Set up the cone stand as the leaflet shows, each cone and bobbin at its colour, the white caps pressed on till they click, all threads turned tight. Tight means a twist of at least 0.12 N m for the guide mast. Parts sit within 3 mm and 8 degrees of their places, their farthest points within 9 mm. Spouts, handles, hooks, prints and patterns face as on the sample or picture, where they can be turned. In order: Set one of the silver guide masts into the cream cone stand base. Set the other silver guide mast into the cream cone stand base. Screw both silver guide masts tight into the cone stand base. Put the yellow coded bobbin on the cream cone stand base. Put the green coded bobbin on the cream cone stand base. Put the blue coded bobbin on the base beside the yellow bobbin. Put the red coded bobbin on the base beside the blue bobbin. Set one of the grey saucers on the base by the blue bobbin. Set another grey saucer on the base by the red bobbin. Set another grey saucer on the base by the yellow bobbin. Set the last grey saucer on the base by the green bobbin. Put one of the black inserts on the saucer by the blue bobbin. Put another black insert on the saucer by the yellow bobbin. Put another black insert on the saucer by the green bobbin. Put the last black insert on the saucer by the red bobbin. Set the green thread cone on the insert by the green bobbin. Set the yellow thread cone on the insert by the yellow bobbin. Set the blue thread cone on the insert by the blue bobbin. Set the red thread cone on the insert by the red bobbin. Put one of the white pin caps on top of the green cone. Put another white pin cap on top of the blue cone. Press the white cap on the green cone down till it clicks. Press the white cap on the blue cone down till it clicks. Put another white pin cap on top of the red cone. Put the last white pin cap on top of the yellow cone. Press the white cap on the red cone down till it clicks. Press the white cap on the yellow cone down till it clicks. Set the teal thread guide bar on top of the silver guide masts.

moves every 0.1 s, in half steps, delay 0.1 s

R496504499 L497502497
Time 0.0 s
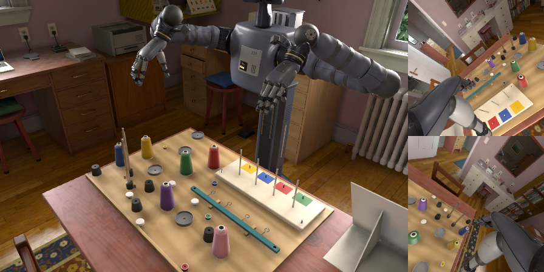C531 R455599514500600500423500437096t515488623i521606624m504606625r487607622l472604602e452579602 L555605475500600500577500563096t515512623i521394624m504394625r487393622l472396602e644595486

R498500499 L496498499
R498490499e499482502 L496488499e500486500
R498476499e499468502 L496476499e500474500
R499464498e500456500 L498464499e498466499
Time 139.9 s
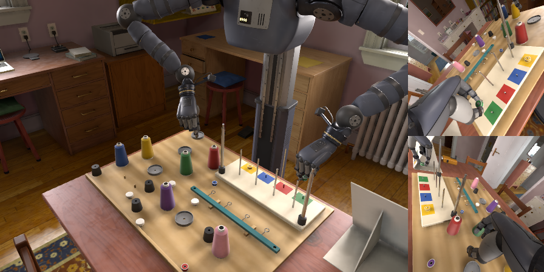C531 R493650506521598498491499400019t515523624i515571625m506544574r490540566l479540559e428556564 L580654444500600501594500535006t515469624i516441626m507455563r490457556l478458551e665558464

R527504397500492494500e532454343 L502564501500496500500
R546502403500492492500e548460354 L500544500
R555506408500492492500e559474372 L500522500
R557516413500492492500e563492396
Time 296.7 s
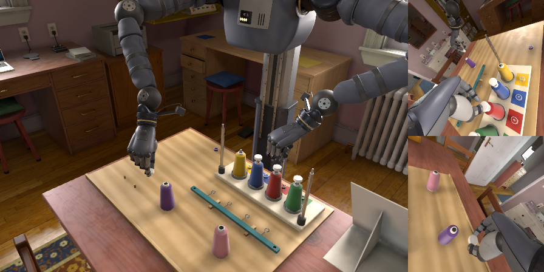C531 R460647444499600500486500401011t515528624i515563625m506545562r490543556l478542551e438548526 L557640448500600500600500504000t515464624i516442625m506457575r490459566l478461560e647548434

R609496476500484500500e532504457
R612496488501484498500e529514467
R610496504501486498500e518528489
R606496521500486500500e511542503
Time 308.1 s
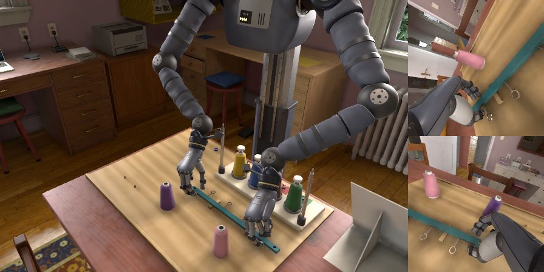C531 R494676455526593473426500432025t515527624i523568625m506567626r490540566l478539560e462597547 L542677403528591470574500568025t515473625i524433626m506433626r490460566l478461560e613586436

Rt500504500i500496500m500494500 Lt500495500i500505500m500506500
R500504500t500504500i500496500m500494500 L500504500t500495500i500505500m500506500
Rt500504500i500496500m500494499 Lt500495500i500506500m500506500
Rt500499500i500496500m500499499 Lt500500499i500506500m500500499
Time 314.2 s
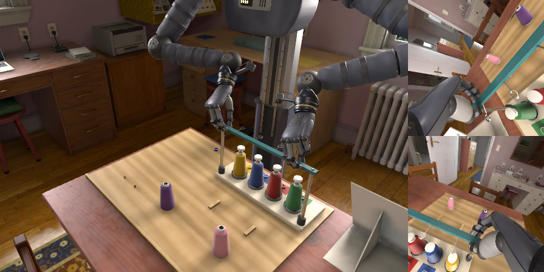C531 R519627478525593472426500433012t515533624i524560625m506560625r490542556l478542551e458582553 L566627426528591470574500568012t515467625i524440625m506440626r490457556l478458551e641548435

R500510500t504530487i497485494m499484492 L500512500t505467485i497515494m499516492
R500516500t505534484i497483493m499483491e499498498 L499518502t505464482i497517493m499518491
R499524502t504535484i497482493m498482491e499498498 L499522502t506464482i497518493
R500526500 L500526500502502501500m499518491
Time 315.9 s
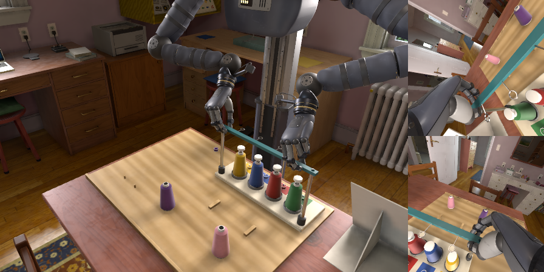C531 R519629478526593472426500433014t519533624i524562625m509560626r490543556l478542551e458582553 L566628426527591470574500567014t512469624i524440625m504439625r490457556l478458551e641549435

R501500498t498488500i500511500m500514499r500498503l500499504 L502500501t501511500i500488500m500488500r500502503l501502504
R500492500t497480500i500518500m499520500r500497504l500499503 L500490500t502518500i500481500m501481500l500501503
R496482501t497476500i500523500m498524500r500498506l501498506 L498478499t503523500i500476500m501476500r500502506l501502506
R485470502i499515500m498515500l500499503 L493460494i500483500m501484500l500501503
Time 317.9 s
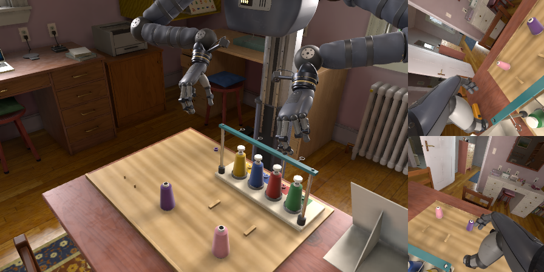C531 R498608479525593472426500433070t515504624i524589626m507589625r490540566l479540559e442567561 L560608421527591470574500567070t515496624i524411625m506411625r490459566l479461559e641541432

hold
hold
hold
hold
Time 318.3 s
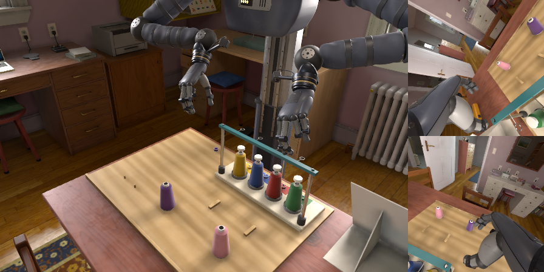C531 R498608478525593472426500433070t515504624i524589626m507589625r490540566l479540559e442567561 L560608421527591470574500567070t515496624i524411625m506411625r490459566l479461559e641541432

done
